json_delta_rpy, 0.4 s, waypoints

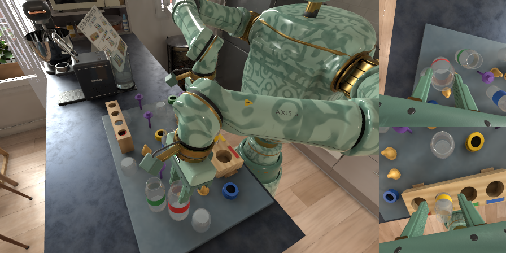R 447 27 180, 0 1 -100, 0 -100 -1, 54. L 608 227 184, 20 0 -98, 0 -100 0, 36. Base. Camera 696 418 572, -35 -63 -69, -89 46 3

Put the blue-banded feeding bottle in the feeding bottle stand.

{"right": {"position": {"x": 93.6, "y": -21.3, "z": -22.3}, "rotation": {"roll": -0.5, "pitch": -0.2, "yaw": -0.1}}, "left": {"position": {"x": -114.1, "y": -58.1, "z": 6.6}, "rotation": {"roll": -0.1, "pitch": 0.7, "yaw": 0.0}, "grip": 0.23}, "base": {"forward": 0.0, "left": 0.1, "turn_left": 0.0}}
